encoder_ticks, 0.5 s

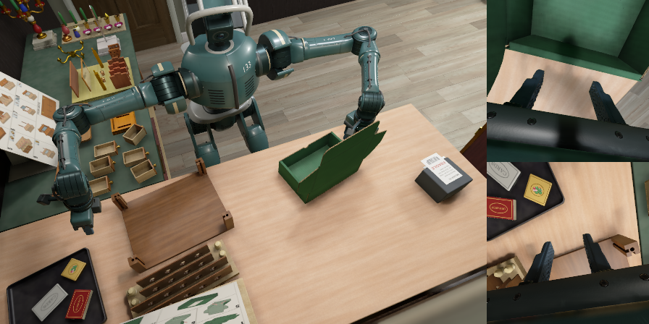R joints 134 81 -124 88 81 -103 98, 390 -580 167, -4 -25 -97, -99 11 1, 44. L joints 110 71 -112 107 95 -85 -46, 421 364 75, 0 0 -100, -99 -17 0, 69. Torso joints 322. Base. Camera 913 -260 968, -54 19 -82, 40 92 -5
3576,2975,638,3048,2967,872,3164,44,3296,2861,771,3268,3127,1084,1528,69,322,0,0,2048

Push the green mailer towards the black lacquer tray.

3413,2947,658,2734,2981,1081,2816,36,3228,2748,767,3264,3104,1162,1627,69,323,0,0,2048
